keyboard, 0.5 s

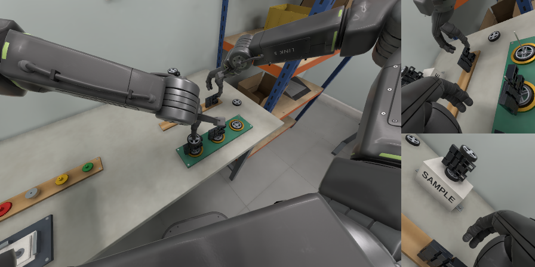R 58 341 487, 1 100 0, -57 0 82, 47, tips 12 9 105, 20 69 105, 6 69 105, -8 34 55, -18 33 50. L -15 331 275, 1 100 -2, -11 -2 -99, 58, tips 11 -3 104, 20 -74 105, 5 -74 106, -8 -33 56, -18 -33 50. Base. Camera 1223, 0 80 61, 100 0 0

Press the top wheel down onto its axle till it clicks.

L> r8 x16 thumb 2 -3 0
